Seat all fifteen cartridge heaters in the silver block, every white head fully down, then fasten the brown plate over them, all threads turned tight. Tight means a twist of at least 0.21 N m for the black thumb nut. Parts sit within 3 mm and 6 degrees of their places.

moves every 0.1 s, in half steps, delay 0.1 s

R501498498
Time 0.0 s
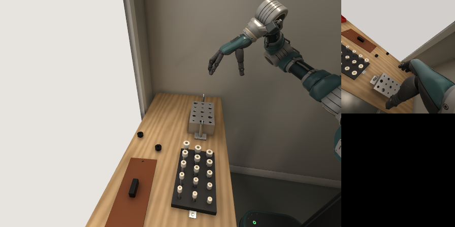C536 R551563402499600499401499516096t515488623i521606624m504606625r487607622l472604602e625560446

hold
Ri501500500r500489501l500498501
Ri502500500m501500500r500458494l502476507
Ri502500500m502500500r502437467l506446496
Rm502500500r503449447l507439468
Rr502476456l505461455
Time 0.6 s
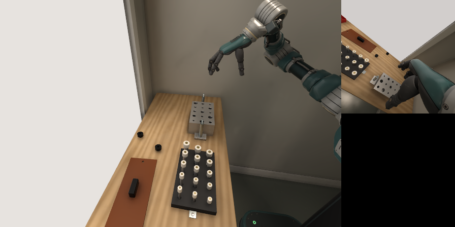C536 R551563402499600499401499516096t515488623i523605624m505606625r488563614l474577609e625560446

Rr501496479l501489465
Rl500501483
Ri501498501r500501495
R501504504t500506501i500491501m500494500r500501496l501500497
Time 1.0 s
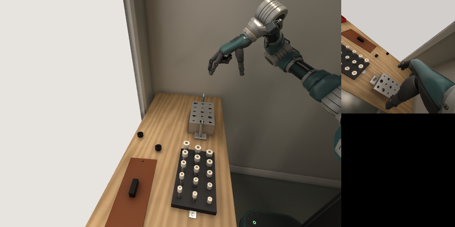C536 R551563402499600499401499516096t515488623i523606624m506606625r490539570l478539562e625560446

R498510515500502500500t500511501i500486501m500488500
R492520538500506500500t500511501i500488500m500488500
R484534563500508500500t500512500i500490500m500488500
R481544580500512500500t500513500i500489500m500488500
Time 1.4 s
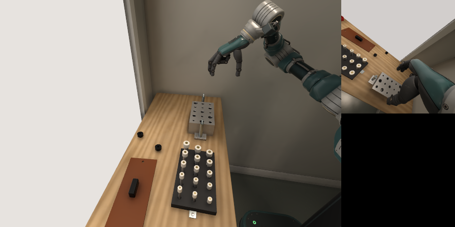C536 R550566406499600499402500518081t515498624i523592626m506596625r490540566l479539560e627561447

R479548589500516500500t500513500i500489500m500488500
R478548591502518499500t500513500i500489500m500488500
R478548591502518499500t500510500i500495500m500493500
R477548589502518501500t500503500i500496500m500495500
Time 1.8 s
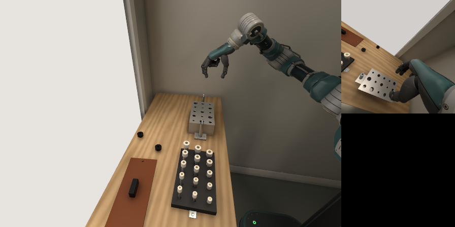C536 R544577428500600499405500530049t515515624i523578626m506580625r490540566l479539560e634569449

R478550591502518501500t500502500m500496500
R478548591500516500500t500502499i500496499m500497499l500500499
R477548589500516500500t501513498i500492499m500493498r500500497l500500498
R480542578502514501500t500502500i500499500m500499500r500500499l500500499
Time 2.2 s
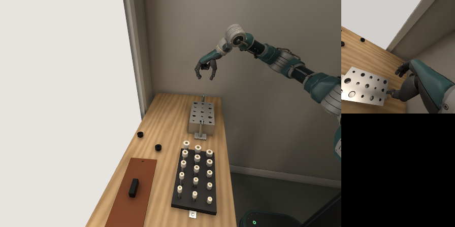C536 R539587446500600499409501540042t515518624i523575625m506575625r490540566l479539560e636571450

R483534565502510501500t500498501i500503501m500501501r500500501l500500501
R488524547502506501500e496498499
R494516529501504502500i500502500r500500501
R499506513
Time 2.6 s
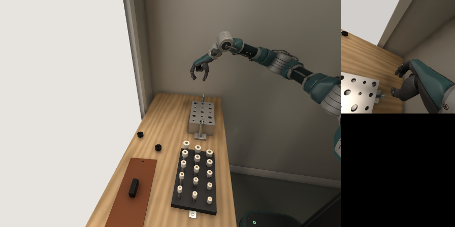C536 R535595461500600500412501547039t515520624i523575626m506574625r490540566l479539560e635573450

hold
R501498498
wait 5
R503496495
hold
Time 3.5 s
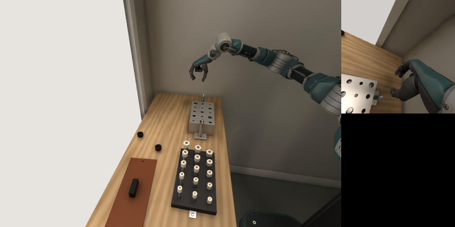C536 R535596463500600500412500548040t515519625i523575625m506574625r490540566l479539560e635572450

R503496495
hold
hold
R504498486
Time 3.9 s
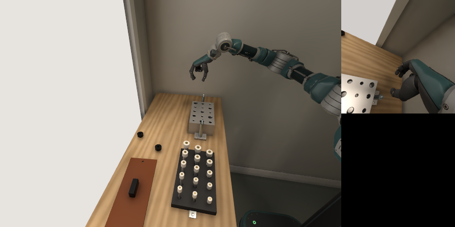C536 R535595462500600500412500548040t515519625i523575625m506574625r490540566l479539560e635572450

R506498471
R510496456
R513496449
R510496456
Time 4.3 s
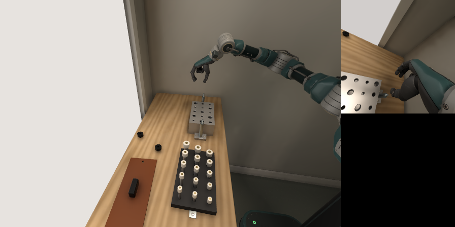C536 R537595454499600500412500548040t515519625i523575625m506574625r490540566l479539560e637573450

R508496471
R504498484
hold
hold
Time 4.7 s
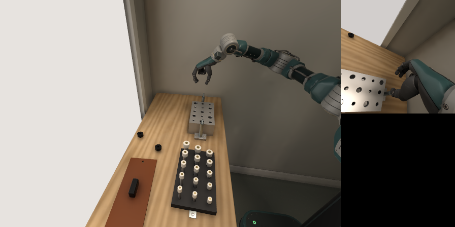C536 R537595451500600500412500548040t515519625i523575625m506574625r490540566l479539560e637573450

hold
R497508505
R492522515
R483542528
R475554538
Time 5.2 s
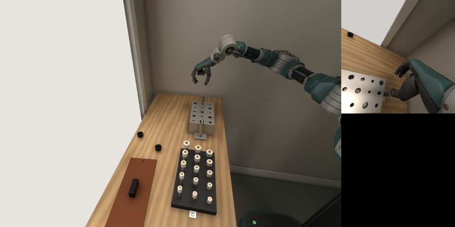C536 R536598453500600500412500548040t515519625i523575625m506574625r490540566l479539560e636574450

R475556538
R478550533
R486534523
R493518512
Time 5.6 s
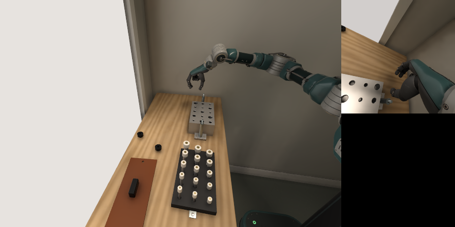C536 R531609461500600499412500548040t515519625i523575625m506574625r490540566l479539560e634575450

R499506504
hold
hold
hold
R499490488502502499500
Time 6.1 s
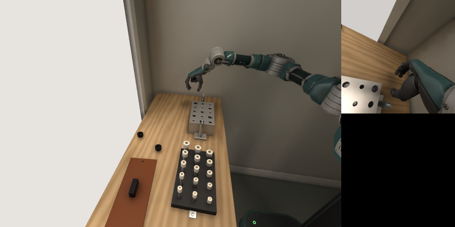C536 R529612463500600500412500548040t515519625i523575625m506574625r490540566l479539560e633576450

R497484474
R491486444500502500500
R488492418
R483500401500502500500e471492494
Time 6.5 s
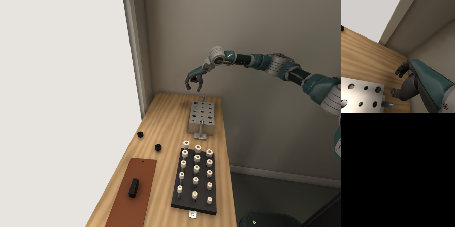C536 R528610455500600500413500550040t515519625i523575625m506574625r490540566l479539560e630575449

R480506393500504500500e464488491
R482506391500504500500e453494488
R482506393500504500500e448502485
R482508393500504500500e445498482
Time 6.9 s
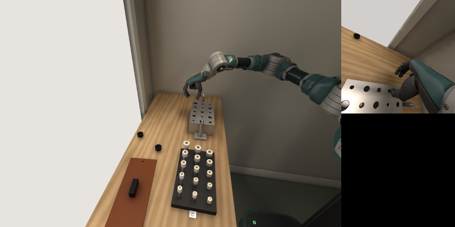C536 R523611433500600500414500552040t515519625i523575625m506574625r490540566l479539560e621574447

R482508391500504500500
R482506391500504500500
R480506391500506500500
R481506393
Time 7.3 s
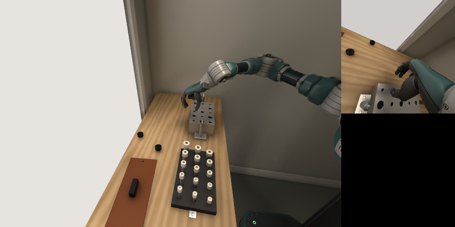C536 R519613412500600500416500554040t515519625i523575625m506574625r490540566l479539560e611573443

R482506393500504500500
R482508393500504500500
R481508393500504500500
R483508401e437496445
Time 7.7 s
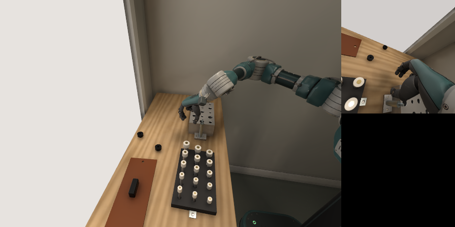C536 R514615387500600500418500558040t515519625i523575625m506574625r490540566l479539560e591573430

R485508411500502500500e446494447
R489510432
R493514452500502500500
R497516476
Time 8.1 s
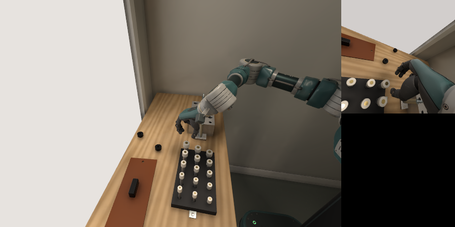C536 R511617371500600500419500559040t515519625i523575625m506574625r490540566l479539560e582572422

R501518489
hold
hold
hold
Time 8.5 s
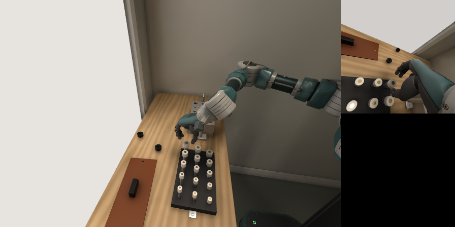C536 R511620368500600500419500559040t515519625i523575625m506574625r490540566l479539560e580574419

hold
R502500499
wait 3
R501506498t500506500i500495500m500495500
R502514499
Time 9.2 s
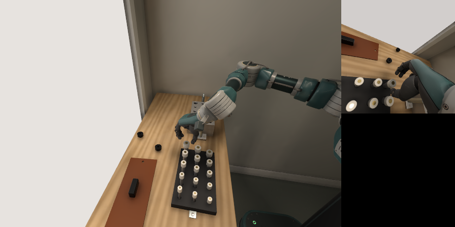C536 R511620368500600500419500559040t515519625i523575625m506574625r490540566l479539560e581574420

R502524499i500495500m500495500
R502528499t500505500i500495500m500495500
R502524499t500504500i500495500m500495500
R501516498t500504500i500495500m500495500
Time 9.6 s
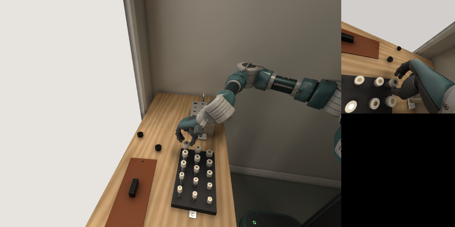C536 R511625368500600500419500559028t515525625i523569625m506568625r490540566l479539560e581576420

Rt500505500i500495500m500495500
Rt499500500i500497500m500497500
Rt500507498i500497499m500497499r500500499l500500499
Rt501515495i499495498m500495497r500500497l501500497
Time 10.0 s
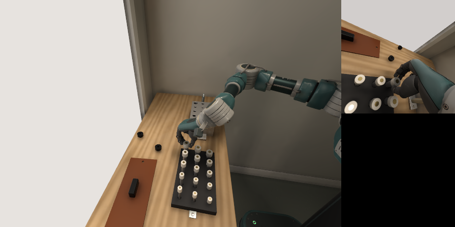C536 R510627368500600500419500559022t515527625i524564626m506564626r490540566l479539560e581577420

Rt502521493i499492497m500492496
R501494498t502519494r500500497l501501497
R501482498i499490497m500490496r500500497l501500497
R501468498r500500497
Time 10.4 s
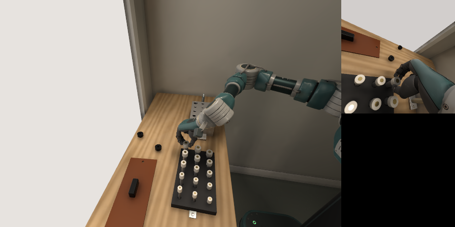C536 R510627368500600500419500559019t515530624i524564625m506564625r490540563l479539557e581577420

R502452499501502502500r500500497l500500498
R505438505500504500500
R514422519500510500500r500501497l500500498
R523414537500514500500
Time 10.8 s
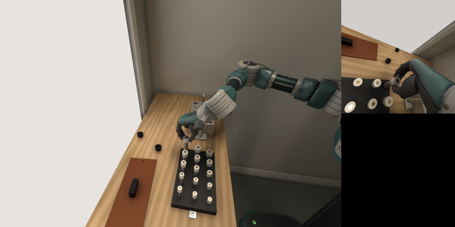C536 R511617369500600500420500560019t515530624i525564625m506564625r490540560l479540554e581572420

R535420557500516500500l500501498
R543432571500516500500i498491497r499501498
R547444578500516500500
R550454582502516499500
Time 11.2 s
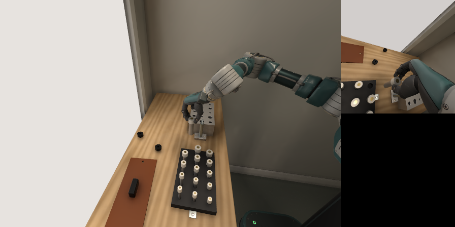C536 R517601380500600499427500569019t515530624i525564625m506564625r490541557l479540552e588565427

R550466584502516499500r500502499l500501499
R550476584500516500500
R546504574499518498500
R538530560501518498500
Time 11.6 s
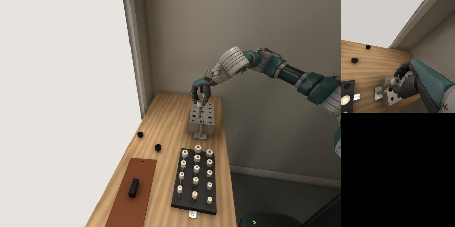C536 R528594399499600500436500577019t515530624i524564625m506564625r490542556l478541551e602564437

R522550535502514499500
R512556513500510500500
R505544503
R502528499
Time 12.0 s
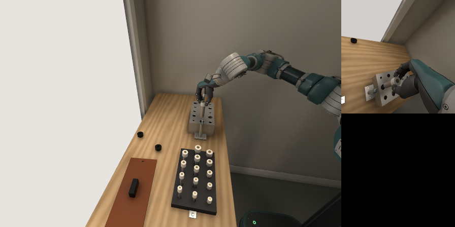C536 R534604408500600499445501584019t515530624i524564625m506564625r490543556l478542551e609570442

R501512498
hold
hold
Rt503518494
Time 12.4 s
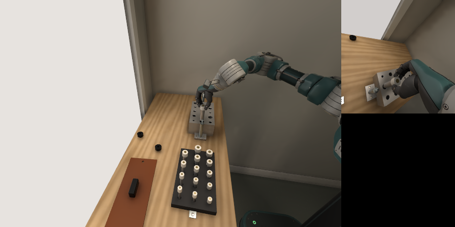C536 R534607409500600499445500584019t515530624i524564625m506564625r490543556l478542551e609570442

hold
hold
R503500497
R505504496
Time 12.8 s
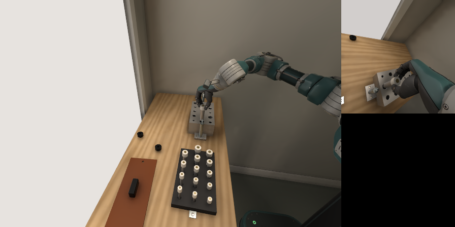C536 R534607409500600499445501584019t517530624i524564625m506564625r490543556l478542551e609570442

R505508496
R503510497
R503510497
R503510497
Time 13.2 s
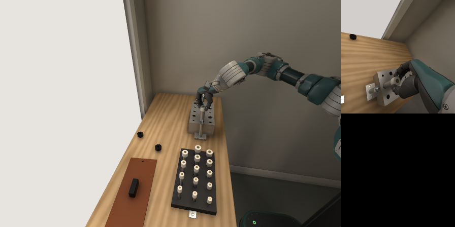C536 R534609408500600499445501584019t517530624i524564625m506564625r490543556l478542551e609571442

R503508497
R503510495
R501506496
R501502498
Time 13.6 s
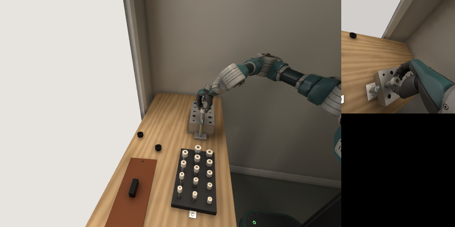C536 R534612408500600500445500584019t517530624i524564625m506564625r490543556l478542551e609572442

hold
Rt501517495i498490497
hold
R501506496
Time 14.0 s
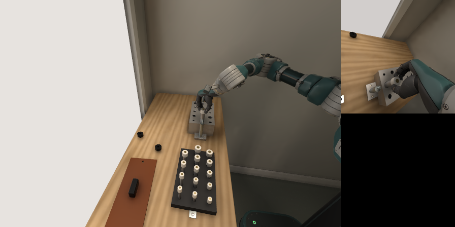C536 R534612408500600500445500584019t517530624i524564625m506564625r490543556l478542551e609572442

R503518495
R503532495
R503542497
R503544497
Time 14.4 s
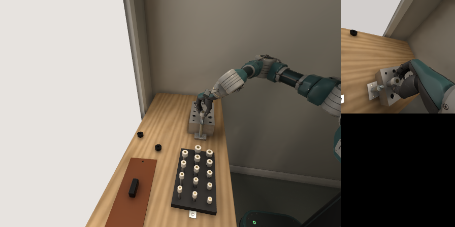C536 R534617408500600500445500584019t517529624i524564625m506563625r490543556l478542551e609574442

R503540497
R503530497
R503520495
R503510495
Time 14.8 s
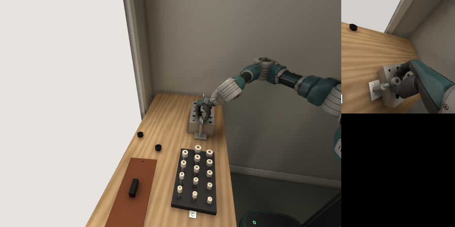C536 R534625408500600500446500584019t517530624i524564625m506563625r490543556l478542551e610577442

hold
R503500495
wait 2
Rt500509498i499495499m500495499
R503498495t501500500i500499500m500499500
Rt500499500i500501500m500501500
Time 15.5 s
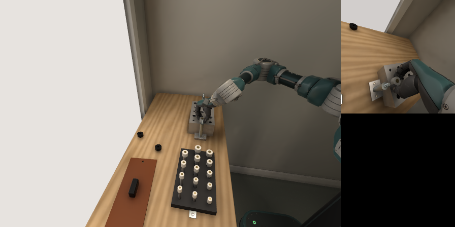C536 R534626408500600500446500584020t517529624i524565625m506564626r490543556l478542551e610578442

R503494495t500498500i500501500m500501500
R503484495t500498500i500502500m500502500
R501466496t500497500i500502500m500502500
R500438494500494500500t499492500i499508499m500508499r500500503l500499503
R498418486500490500500t499492500i499508500m500509499r500499504
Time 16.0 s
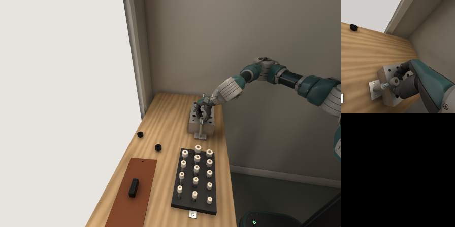C536 R534621407500600500445500583026t517526624i525568626m506568626r490543556l478542551e609575442

R493422467502484499500m500506500r500498507l501498506e485464490
R486442442502478499500i500502500
R479480419500476500500r500501503l500500503
R476514405500478500500r500500502l500500502
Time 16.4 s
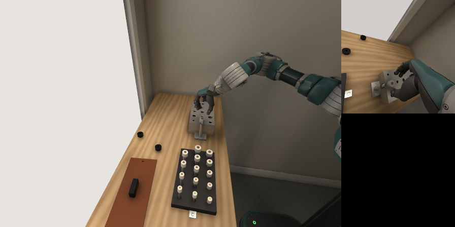C536 R533607401500600500436500577041t515519624i524575625m506575625r490541563l479539556e606570440

R476534401500480500500r500500502l500500502
R476542401498482501500r500499503
R478544406499486502500r500499501
R481542416501488502500r500499501
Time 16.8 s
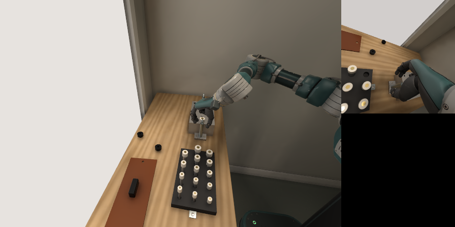C536 R527613380501600500425501566041t516519624i524575625m506575625r490541565l478539559e593571431

R488538435500490500500
R491530455500492500500
R497524476
R502520491
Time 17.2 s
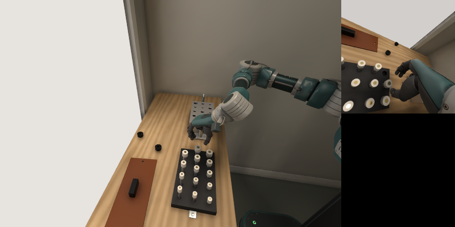C536 R523621366500600500420500560041t516519624i524575625m506575625r490540566l478539559e584575423

R501512498498498501500
hold
hold
hold
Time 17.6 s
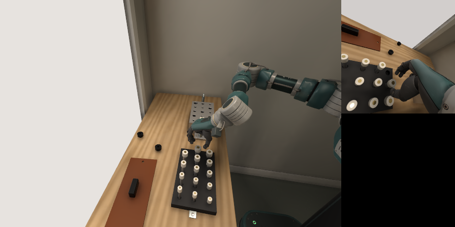C536 R523624365500600500419500559041t516519624i524575625m506575625r490540566l478539559e583576423

hold
R502506499t499505500i500496500m500495500
R500514500
R500524500t500505500i500496500m500494500
R499530498t500504500i500496500m500494500
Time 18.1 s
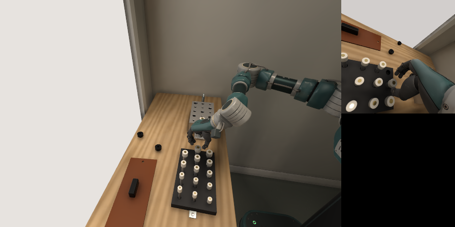C536 R523626366500600500419500559033t515523624i524571625m506571626r490540566l478539559e584577423

R501526498t500504500i500496500m500495500
R501516498t500504500i500496500m500494500
R504506499t500504500i500496500m500494500
Rt500499500i500496500m500499500
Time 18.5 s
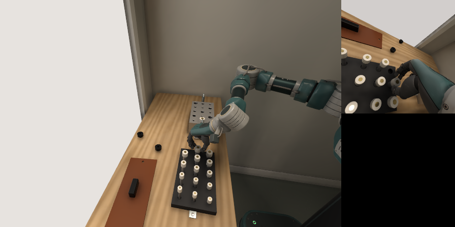C536 R522631366500600499419500559023t515527625i524566625m506564626r490540566l478539559e584579423

R501500498t500499500i500496500
Ri500496500
R501498498i500495500
R501492498i500495500
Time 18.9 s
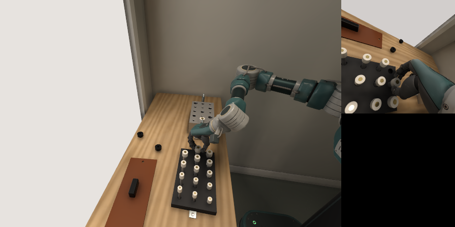C536 R522632366500600499419500559023t515525625i524562625m506564626r490540566l478539559e583579423

R501482498t501508498i499498499m500496498r500500499
R501470498t501514497i499498499m500494498r500500497l501500497
R502452499500502500500t501512497
R503434503502504499500i500498499r500500497
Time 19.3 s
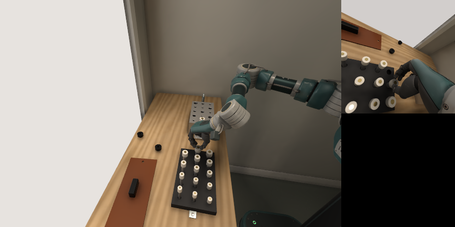C536 R523625366500600499420500559008t516536622i523559625m506559624r490540564l479539557e584576423

R502416514502506499500t500504499i500497499m500497499r500500497l501500498
R503410526500508500500t499497503i501498501m500498502r500500503l500500503
R505440524500508500500t499497503m500498502
Rt499499502i500498501m500498501
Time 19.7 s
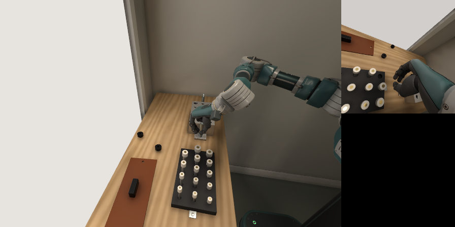C536 R523610370500600500422500563006t516536623i524557625m506557625r490540564l479539557e585570424

R501500498t500504500i500495500m500495500
R501500498t500506500i500495500m500495500
Rt500505500i500495500m500496500
Rt500504500
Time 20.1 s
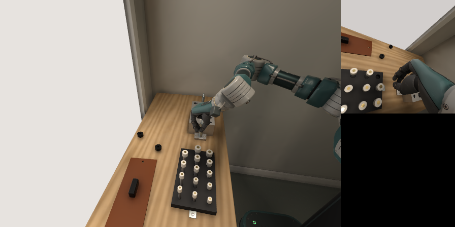C536 R523609371500600500423500564000t515539624i524552626m506552626r490540566l479539559e586569425

R501498498t500504499i499497499m500497499
Rt501511496i498494497m499494497r500501498l500500498
Rt501513495i498494497m499493497r500500497
Rt500504499i500498499m500498499l501500497
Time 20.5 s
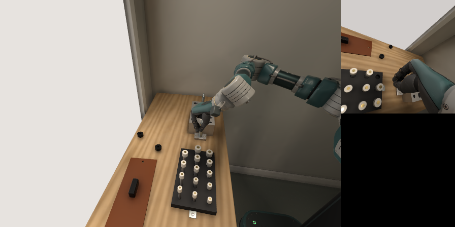C536 R523609371500600500423500564000t515542624i524550625m506550625r490540565l479539558e586569425

Rr500500497
R503496497t500501499i500499500m500500499
R503488495t500494500i501507501m500508500r499500500l500500501
R502490491500498500500t500483501i501517501m501519501r500500502
R500506484500496500500t500478501i500521501m500522501l500500503
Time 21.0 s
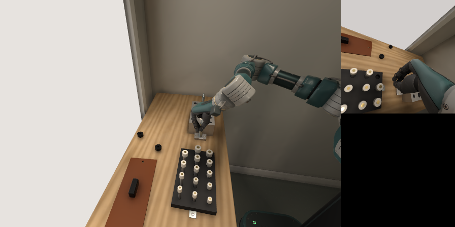C536 R523607370500600500423500564000t515539624i525553626m506554625r490540562l479539557e585568424

R498526478500496500500t500483500i500518500m500517500r500500502l500500502
R500542477500494500500i499510499r500500502l500500502
R501552483500494500500
R501556489501496502500
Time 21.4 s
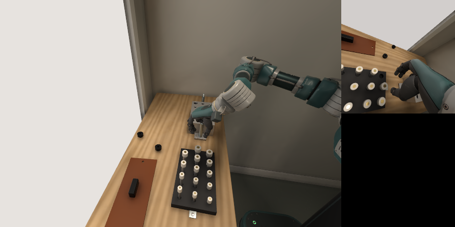C536 R523613367501600500421501561038t515520625i525573626m506574625r490540565l479539559e584570423

R503552495501498502500r500500501
R503538497500498500500
R501520498
R501508498
